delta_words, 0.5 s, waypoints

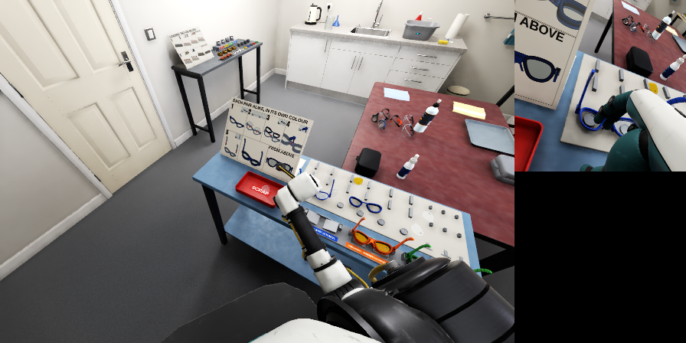R 175 637 481, -12 98 17, 69 -4 73, 54, tips 15 12 124, 24 81 125, 6 82 125, -10 40 66, -21 39 60. Base. Head -23 47. Camera 714, 0 73 68, 100 0 0

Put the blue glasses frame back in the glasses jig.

R left 1 tipaway 0 open 1t500500500i500500500m500499500r500500500l500500499 B465449544
